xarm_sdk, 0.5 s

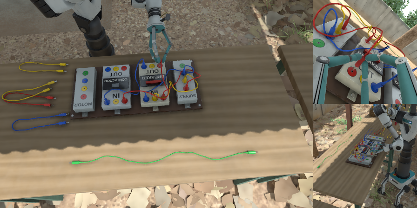R 465 -113 96, 49 -80 -36, -81 -56 15, 7, tips 0 -15 199, 7 4 198, -6 4 198. Base. Camera 724 -657 876, -20 39 -90, 90 43 -2
arm.set_servo_cartesian([464.9, -113.5, 95.6, 156.9, -66.9, -33.7])
arm.set_gripper_position(36)
arm.move_thumb(0.0, -14.8, 198.9)
arm.move_index(7.4, 3.6, 197.8)
arm.move_middle(-6.4, 3.7, 197.8)
base.move(0.0, 0.0, 0.0)

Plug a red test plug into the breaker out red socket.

arm.set_servo_cartesian([463.3, -115.5, 84.5, 156.7, -67.0, -33.6])
arm.set_gripper_position(0)
arm.move_thumb(0.0, 0.0, 194.0)
arm.move_index(5.8, -4.0, 195.6)
arm.move_middle(-6.0, -4.0, 196.3)
base.move(0.1, -0.1, 0.0)
